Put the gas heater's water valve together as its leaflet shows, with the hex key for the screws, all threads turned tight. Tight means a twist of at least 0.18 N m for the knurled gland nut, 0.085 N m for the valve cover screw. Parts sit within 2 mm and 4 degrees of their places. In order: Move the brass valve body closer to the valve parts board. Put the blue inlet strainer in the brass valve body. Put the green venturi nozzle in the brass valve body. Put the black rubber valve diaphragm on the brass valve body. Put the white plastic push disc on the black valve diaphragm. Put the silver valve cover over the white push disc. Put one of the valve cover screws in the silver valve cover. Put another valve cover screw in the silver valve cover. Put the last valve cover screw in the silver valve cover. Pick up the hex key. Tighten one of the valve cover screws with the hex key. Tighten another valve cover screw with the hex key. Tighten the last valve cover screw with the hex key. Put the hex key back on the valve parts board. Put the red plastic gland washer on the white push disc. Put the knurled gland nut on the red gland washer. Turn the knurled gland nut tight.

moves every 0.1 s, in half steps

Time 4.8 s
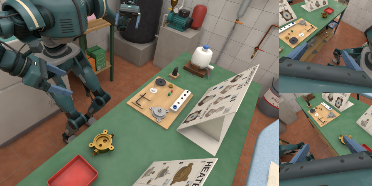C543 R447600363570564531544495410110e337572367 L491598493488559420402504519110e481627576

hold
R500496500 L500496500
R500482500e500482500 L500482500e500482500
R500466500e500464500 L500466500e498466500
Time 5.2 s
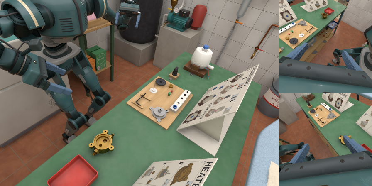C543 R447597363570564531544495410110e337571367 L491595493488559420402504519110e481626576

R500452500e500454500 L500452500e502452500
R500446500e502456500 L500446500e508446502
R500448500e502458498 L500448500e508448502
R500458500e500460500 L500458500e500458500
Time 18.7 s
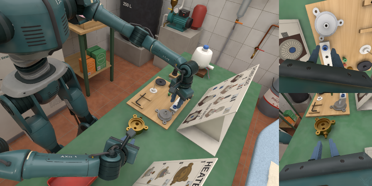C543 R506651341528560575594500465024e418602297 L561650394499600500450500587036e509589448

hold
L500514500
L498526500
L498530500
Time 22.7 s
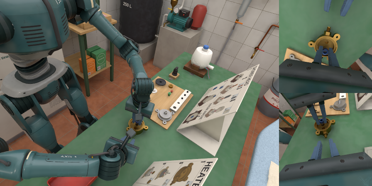C543 R506651341528560575594500465024e417602297 L512653365499600499406499535018e499605439

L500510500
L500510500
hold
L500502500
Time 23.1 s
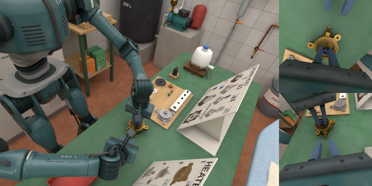C543 R506651341528560575594500465024e417602297 L512655365499600499406499535018e498605439

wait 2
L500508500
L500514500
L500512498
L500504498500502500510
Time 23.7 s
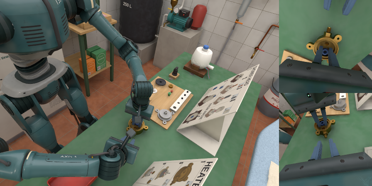C543 R506651341528560575594500465024e417602297 L512657365499600500406499535018e498606438

L502502500500502500504
hold
hold
hold
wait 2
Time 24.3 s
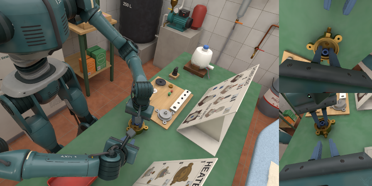C543 R506651341528560575594500465024e417602297 L513657365499600500407499536022e498605438

L500480500
L502458504500498500510
L517442521498492500500
L535440544500488500500
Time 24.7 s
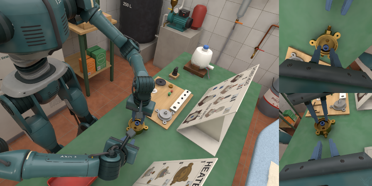C543 R506651341528560575594500465024e417602297 L514650367499600499406499534032e500603440

L556458571500482500500e517488555
L571482590500478500500
L578500600500478502500
L582500600500478500500
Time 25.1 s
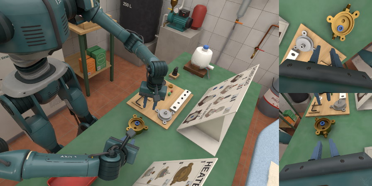C543 R506651341528560575594500465024e417602297 L528644384499600499402499520032e504601454

L580500600502478500500
L580500602502478500500
L578500600500478500500e499486552
L578500598500478500500
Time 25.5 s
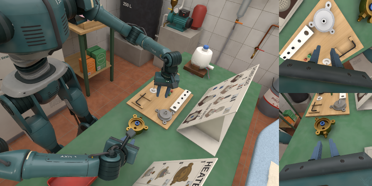C543 R506651341528560575594500465024e417602297 L545644405499600499400499504032e504597467

L569506588500480500500
L560510575500484498500
L539526550
L521536525502496500500
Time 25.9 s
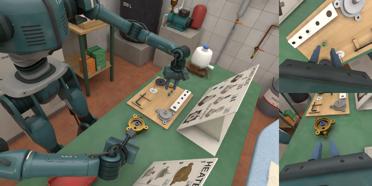C543 R506651341528560575594500465024e417602297 L558647420499600499400499493032e504594473

L507528510
L502510502500500500500
hold
hold
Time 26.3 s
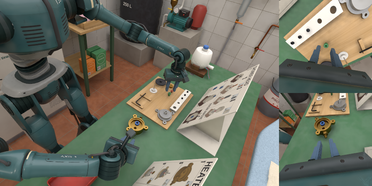C543 R506651341528560575594500465024e417602297 L559651421499600499400499492032e504595472

L500512500
L498524500
L498528500
L500522498
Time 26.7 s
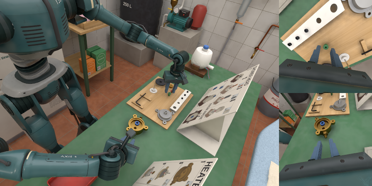C543 R506651341528560575594500465024e417602297 L559654421499600499400499492032e504596472

L500514498
hold
L500500502
hold
hold
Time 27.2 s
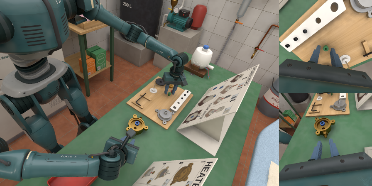C543 R506651341528560575594500465024e417602297 L559656421499600499400499492032e503597471

hold
L500500500500500500476
hold
hold
hold
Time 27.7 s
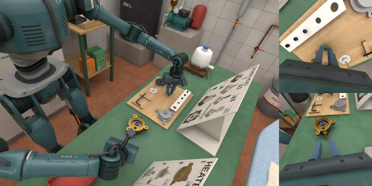C543 R506651341528560575594500465024e417602297 L559656421499600499400499492016e503597471

hold
hold
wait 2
L500482500
L498464496
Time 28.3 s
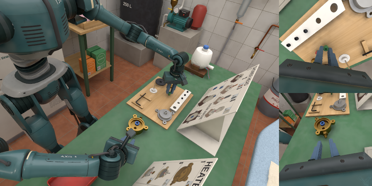C543 R506651341528560575594500465024e417602297 L559654421499600499400499492016e503596472

L485446481500504500500
L468442458500510500500
L450460435500516500500e503506482
L435484415500518500500e500518466
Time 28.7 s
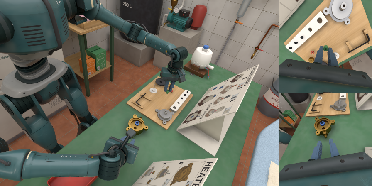C543 R506651341528560575594500465024e417602297 L551644411500600499400500500016e505595471

L429498408500520500500e500520456
L429500406500520500500e499518450
L427502406500520502500
L427502406500518502500
